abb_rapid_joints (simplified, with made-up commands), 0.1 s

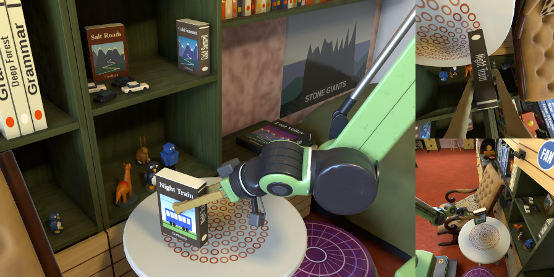R joints 50 14 153 -25 40 32, 390 -526 792, 28 -77 -58, 94 34 0, 33. Torso joints 46. Camera 776 71 1300, -53 -72 -45, -80 60 -1
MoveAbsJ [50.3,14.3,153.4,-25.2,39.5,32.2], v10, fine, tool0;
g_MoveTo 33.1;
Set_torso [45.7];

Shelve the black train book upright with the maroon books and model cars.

MoveAbsJ [53.1,8.8,146.8,-23.9,38.2,30.0], v300, fine, tool0;
g_MoveTo 0.4;
